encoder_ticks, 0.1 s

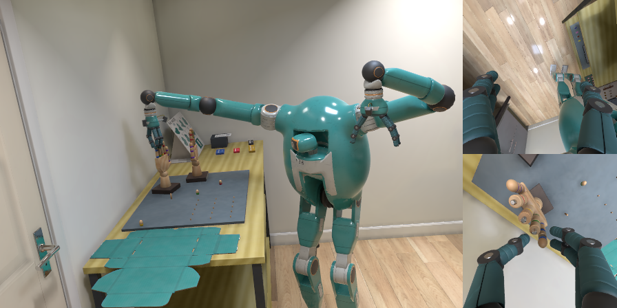R joints 80 97 -57 44 93 -105 -103, 371 -706 1109, 2 1 -100, 30 95 2, 32, tips 0 -25 146, 12 24 147, -12 24 147. L joints 95 92 -50 107 -65 113 -45, 368 349 1178, 0 0 -100, 0 -100 0, 126, tips 0 75 145, 12 -74 147, -12 -74 147. Torso joints 475. Base. Camera 1791 761 1560, -79 -56 -26, -56 82 -11
2956,3146,1401,2552,3112,853,872,32,0,-25,146,12,24,147,-12,24,147,3127,3098,1479,3268,1310,3329,1534,126,0,75,145,12,-74,147,-12,-74,147,475,0,0,2048

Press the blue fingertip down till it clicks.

2907,3148,1401,2575,3144,893,886,37,0,-28,146,12,27,147,-12,27,146,3127,3097,1479,3268,1310,3330,1534,126,0,75,145,12,-74,147,-12,-74,147,475,0,0,2048
